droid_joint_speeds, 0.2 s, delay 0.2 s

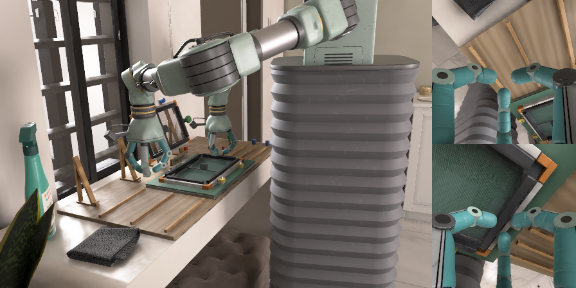R joints 72 35 -112 110 -139 78 -13, 396 -157 50, 0 0 -100, -26 -97 0, 23, tips 0 -19 133, 17 10 133, -17 10 133. L joints 68 52 -83 98 105 -98 -118, 487 305 143, 0 0 -100, 97 -25 0, 22, tips 0 19 133, 16 -10 133, -17 -10 133. Torso joints 495. Base. Camera 114 1224 504, 20 -94 -28, -98 -20 -3

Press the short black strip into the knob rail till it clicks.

[-0.02, 0.01, -0.01, 0.00, -0.02, -0.01, 0.01, 0.84, 0.000, 0.000, 0.000, 0.000, 0.000, 0.000, 0.000, 0.000, 0.000, 0.00, 0.00, 0.00, 0.00, 0.00, 0.00, 0.00, 0.84, 0.000, 0.000, 0.000, 0.000, 0.000, 0.000, 0.000, 0.000, 0.000, 0.000, 0.000, 0.000, 0.00]
